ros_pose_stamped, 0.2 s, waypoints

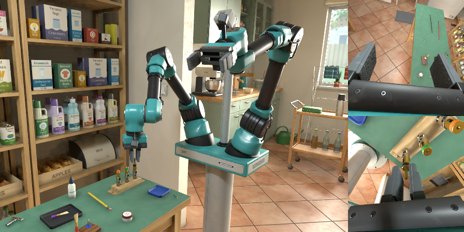R 650 -33 112, 0 0 -100, 86 -52 0, 14. L 714 348 512, 92 7 -39, 8 -100 1, 94. Camera 1364 788 518, -74 -64 -20, -65 76 3
right_pose: {position: {x: 0.6498, y: -0.0334, z: 0.1120}, orientation: {x: 0.871, y: 0.491, z: -0.002, w: 0.001}}
right_gripper: {position: 0.0136}
left_pose: {position: {x: 0.7142, y: 0.3475, z: 0.5116}, orientation: {x: -0.834, y: -0.039, z: -0.550, w: 0.017}}
left_gripper: {position: 0.0940}

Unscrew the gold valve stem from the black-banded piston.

right_pose: {position: {x: 0.6499, y: -0.0335, z: 0.1120}, orientation: {x: 0.870, y: 0.493, z: -0.002, w: 0.001}}
right_gripper: {position: 0.0000}
left_pose: {position: {x: 0.7143, y: 0.3474, z: 0.5116}, orientation: {x: -0.834, y: -0.039, z: -0.550, w: 0.017}}
